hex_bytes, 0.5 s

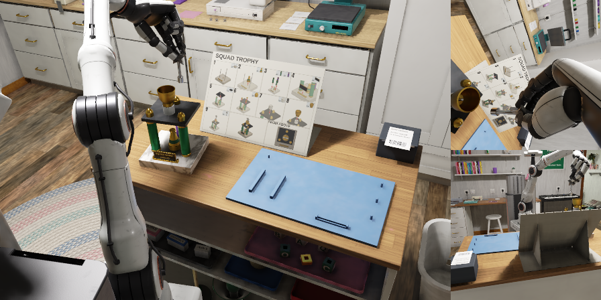R -173 488 1153, 53 83 -16, 30 -1 95, 4, tips 21 53 176, 33 78 178, 10 78 177, -14 60 80, -31 59 73. Base. Camera 1650, -3 59 80, 100 5 0

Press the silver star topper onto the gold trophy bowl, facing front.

A887A37827F97FF7D1FFF800800800800800800800800800800800800800800800800800800
